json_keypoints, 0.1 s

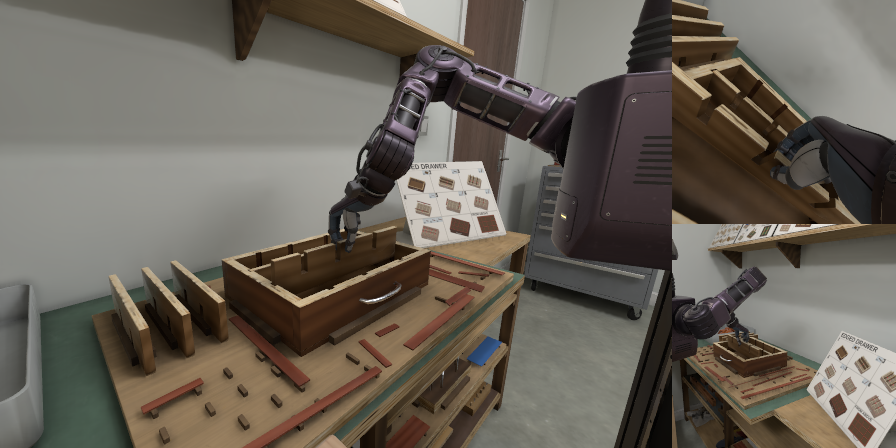R 466 17 130, 0 -3 -100, 92 -39 1, 7, tips 12 30 105, 20 49 105, 5 50 105, -9 36 47, -18 35 43. Base. Camera 225 543 322, 43 -87 -25, -90 -44 0
{"arm": {"points": [466.4, 20.2, 250.1, 453.4, 22.1, 130.1, 478.4, 11.6, 130.3], "thumb": [12.1, 29.9, 104.6], "index": [20.2, 49.2, 105.0], "middle": [5.0, 50.2, 104.8], "ring": [-8.7, 36.2, 46.7], "little": [-18.2, 34.7, 42.8]}, "base": [0.0, 0.0, 0.000]}

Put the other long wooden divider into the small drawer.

{"arm": {"points": [466.5, 20.7, 227.0, 456.8, 21.2, 107.0, 475.2, 13.5, 107.2], "thumb": [14.3, 44.6, 99.4], "index": [18.6, 40.9, 101.8], "middle": [4.6, 42.8, 101.4], "ring": [-8.9, 35.5, 47.0], "little": [-17.8, 34.7, 43.0]}, "base": [-0.1, -0.2, 0.000]}
